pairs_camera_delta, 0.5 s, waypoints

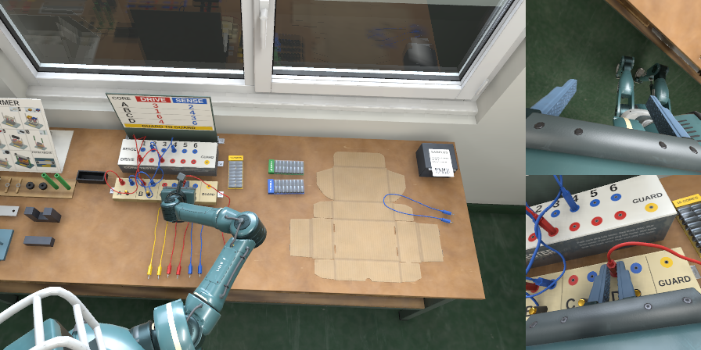R -286 35 1524, 2 -37 93, 100 3 0, 13. L -721 382 1008, -1 45 89, 94 -30 16, 110. Base. Camera 2196, 1 -45 -89

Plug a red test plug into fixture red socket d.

R: position x=+3 y=+17 z=+27 rotation rx=-2.9 ry=+0.2 rz=-0.2 grip=-13 | L: position x=+0 y=+0 z=+0 | base forward=+0 left=+0 turn_left=+0.0
